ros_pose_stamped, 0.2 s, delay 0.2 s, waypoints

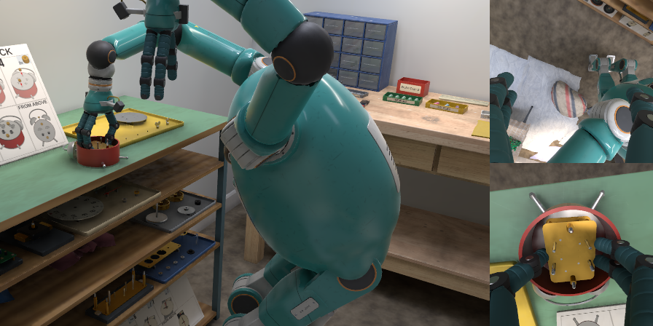R 518 -46 47, 4 7 -100, 45 89 8, 51, tips 0 -34 145, 12 34 146, -12 34 146. L 249 363 327, 0 0 -100, 0 -100 0, 126, tips 0 75 145, 12 -74 147, -12 -74 147. Base. Camera 14 1334 559, 8 -93 -36, -99 -11 6
right_pose: {position: {x: 0.5179, y: -0.0460, z: 0.0467}, orientation: {x: 0.230, y: 0.972, z: 0.038, w: 0.012}}
right_gripper: {position: 0.0508}
right_thumb: {thumb_x: 0.0000, thumb_y: -0.0340, thumb_z: 0.1453}
right_index: {index_x: 0.0115, index_y: 0.0339, index_z: 0.1463}
right_middle: {middle_x: -0.0115, middle_y: 0.0338, middle_z: 0.1462}
left_pose: {position: {x: 0.2486, y: 0.3625, z: 0.3274}, orientation: {x: 1.000, y: 0.000, z: 0.000, w: 0.000}}
left_gripper: {position: 0.1261}
left_thumb: {thumb_x: 0.0000, thumb_y: 0.0751, thumb_z: 0.1454}
left_index: {index_x: 0.0115, index_y: -0.0741, index_z: 0.1465}
left_middle: {middle_x: -0.0115, middle_y: -0.0741, middle_z: 0.1465}
base: {forward: 0.0000, left: 0.0000, turn_left: 0.000}

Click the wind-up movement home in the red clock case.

right_pose: {position: {x: 0.5180, y: -0.0458, z: 0.0501}, orientation: {x: 0.233, y: 0.972, z: 0.037, w: 0.013}}
right_gripper: {position: 0.0358}
right_thumb: {thumb_x: 0.0000, thumb_y: -0.0242, thumb_z: 0.1432}
right_index: {index_x: 0.0115, index_y: 0.0255, index_z: 0.1452}
right_middle: {middle_x: -0.0115, middle_y: 0.0254, middle_z: 0.1447}
left_pose: {position: {x: 0.2484, y: 0.3624, z: 0.3275}, orientation: {x: 1.000, y: 0.000, z: 0.000, w: 0.000}}
base: {forward: 0.0001, left: 0.0000, turn_left: -0.001}
